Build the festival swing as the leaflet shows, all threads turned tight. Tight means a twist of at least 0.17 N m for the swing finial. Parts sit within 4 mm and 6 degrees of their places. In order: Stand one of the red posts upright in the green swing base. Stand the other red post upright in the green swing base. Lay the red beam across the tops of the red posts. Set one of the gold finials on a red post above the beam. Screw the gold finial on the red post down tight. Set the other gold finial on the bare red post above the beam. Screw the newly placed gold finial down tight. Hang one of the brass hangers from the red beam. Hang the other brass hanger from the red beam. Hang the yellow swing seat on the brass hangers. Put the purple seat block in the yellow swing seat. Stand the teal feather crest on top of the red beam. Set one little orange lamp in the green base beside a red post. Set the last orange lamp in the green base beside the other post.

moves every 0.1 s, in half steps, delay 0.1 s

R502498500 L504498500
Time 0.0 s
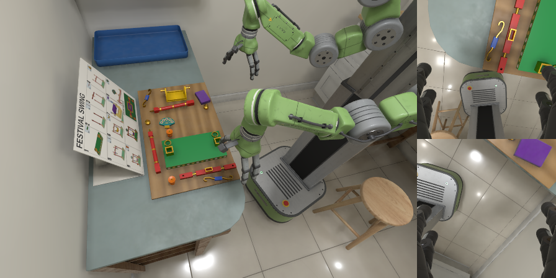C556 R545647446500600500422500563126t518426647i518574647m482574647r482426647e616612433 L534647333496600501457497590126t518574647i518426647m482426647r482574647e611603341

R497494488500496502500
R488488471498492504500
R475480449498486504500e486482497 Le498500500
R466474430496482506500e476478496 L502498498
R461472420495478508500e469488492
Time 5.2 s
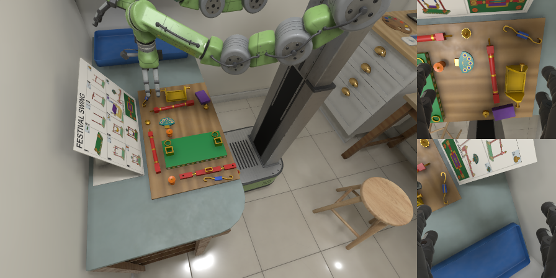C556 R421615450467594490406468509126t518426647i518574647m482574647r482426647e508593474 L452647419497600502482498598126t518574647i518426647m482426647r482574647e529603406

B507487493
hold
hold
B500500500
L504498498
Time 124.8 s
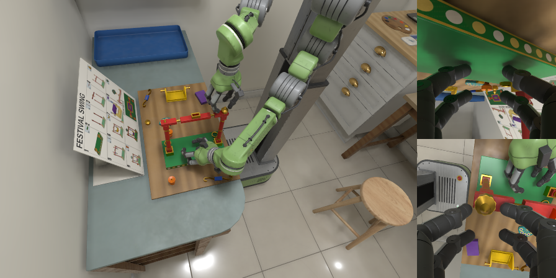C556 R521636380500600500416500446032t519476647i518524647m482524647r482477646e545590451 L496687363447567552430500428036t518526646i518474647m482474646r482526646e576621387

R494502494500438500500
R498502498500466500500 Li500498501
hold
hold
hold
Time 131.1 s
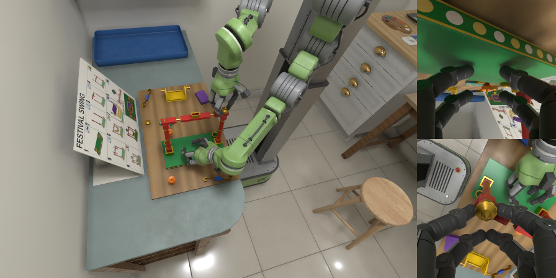C556 R521637379500600500430500429021t518482646i518518646m482506646r482492646e545590450 L496687363446567552430500428029t518523646i518477645m482475646r482524646e576622387

Rt500495500i500506500m500507500r500493500
Rt500489501i500511501m500516501r500485501
Rt500492500i500512501m500516500r500485500 Lr500501500
Rt500498500i500511501m500512500r500490500
Rt500503500i500508501m500506500r500495500
Ri500506501
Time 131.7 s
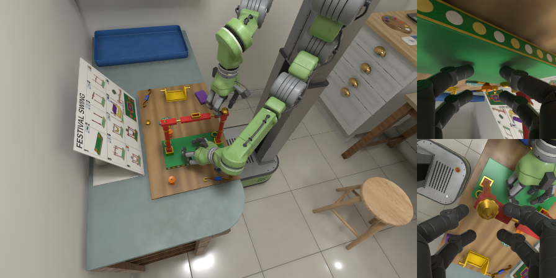C556 R521637379500600500430500429040t518472646i518528646m482522646r482477646e545590450 L496687363446567552430500428029t518523646i518477645m482475646r482525646e576622387

hold
Ri500503501
Ri500502501
R500496502i500501501 L504508504
R498478502 L506494502
R492460504500502502500i500497500 L510476497
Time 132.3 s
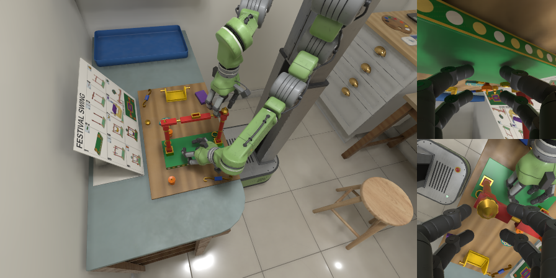C556 R521636379500600500430500429041t518475646i518533647m482524646r482476646e545590450 L496687363447567552430500428030t518523646i518477645m482475646r482525646e576622387

R465472518498512504500i500494499 L507452482502496498500
R438498534496520506500i500493499 L502440472504492494500t500502500i500499501m500499500r500501500
R423524543495526508500i500495500 L476434463509486485500
R417540543493526508500 L447432459513478477500
R413548544493526508500 L431432454512474475500
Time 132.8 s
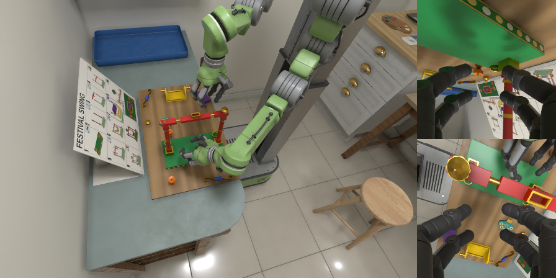C556 R506635385495600497419494441035t518475646i518526647m482525646r482476646e542590454 L494673355448569551437509423036t518526647i518474647m482475646r482526646e574617385

R415548543491528511500 L431434454512474475500
R421550549491528511500 L433432454512474475500
R427548557491528509500 L435430456513472477500
R434546566491528509500 L433430460512470475500
R438548572491528509500 L433432462514466473500
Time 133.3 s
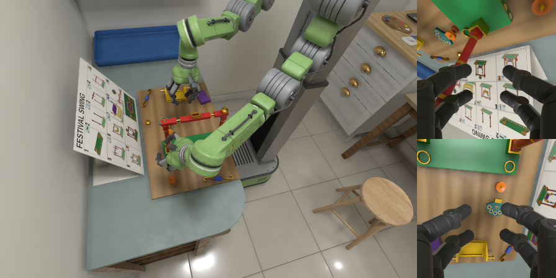C556 R483649398486599492408484465034t518475646i518525647m482525646r482476646e537600463 L475655342452574547464532413036t518526647i518474647m482474646r482526646e559605371

R445548578489526509500 L432436468516458469500
R449548581489526509500e508524530 L432444476518450463500e436442470
R455548585488526507500e506512526 L439456492518446461500e443460484
R460546589488526507500 L448470505516444463500e454470495
R464546588487526509500e514518529 L459484517516442463500e462482506
